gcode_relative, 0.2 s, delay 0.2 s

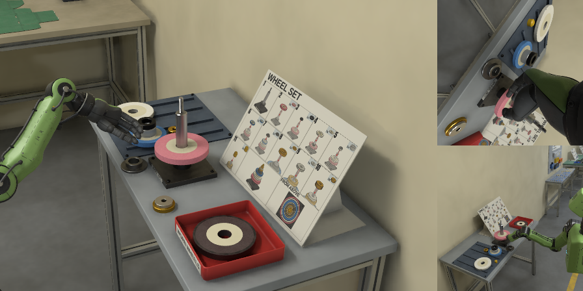R 526 -414 107, 26 -88 -40, 79 43 -44, 27, tips 15 26 124, 21 67 125, 4 67 125, -13 68 122. Base. Camera -304 -1609 930, 60 62 -50, 73 -69 2

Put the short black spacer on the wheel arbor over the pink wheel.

G91 G1 X17.8 Y13.5 Z1.2 A15.8 B-6.8 C-13.5 S26.9
